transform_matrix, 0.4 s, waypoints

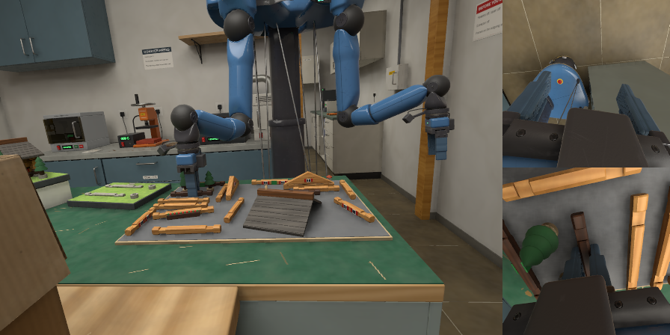R 382 -420 22, 0 0 -100, 98 -21 0, 14. L 352 405 57, 7 5 -100, 88 -47 4, 94. Base. Camera 1175 -316 271, -97 9 -23, 11 99 -7
right matrix: 0.211 0.977 0.000 0.382 0.977 -0.211 0.000 -0.420 0.000 0.000 -1.000 0.022; gripper: 0.014
left matrix: 0.466 0.882 0.070 0.352 0.882 -0.469 0.049 0.405 0.076 0.039 -0.996 0.057; gripper: 0.094
base: 0.000 0.000 0.000

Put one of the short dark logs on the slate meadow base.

right matrix: 0.211 0.977 0.001 0.382 0.977 -0.211 0.000 -0.420 0.000 0.001 -1.000 0.028; gripper: 0.000
left matrix: 0.466 0.882 0.070 0.352 0.882 -0.469 0.049 0.405 0.076 0.039 -0.996 0.056
base: 0.001 -0.001 0.000
